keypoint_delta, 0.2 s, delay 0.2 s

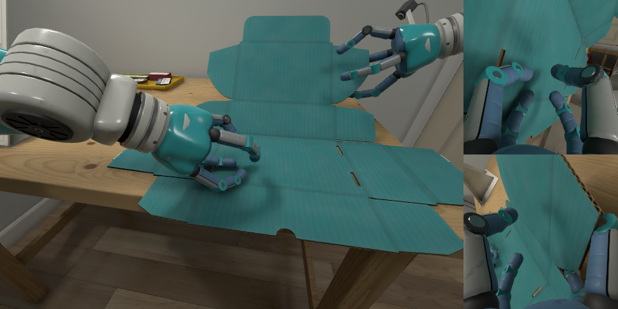R 230 79 422, -82 43 37, 39 90 -18, 70, tips 0 -41 123, 42 0 123, 0 42 123, -41 0 123. L 12 169 245, 74 57 36, 6 -59 81, 31, tips 0 24 123, 21 0 122, 0 -20 123, -24 0 123. Base. Head 9 33. Camera 194, 0 55 84, 100 0 0

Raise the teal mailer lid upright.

R499471466485519436503498507t500500500i500500500m500500501r499500500 L500514501501490516497514480t500500500i518500504m500478503r500500500 B500500500
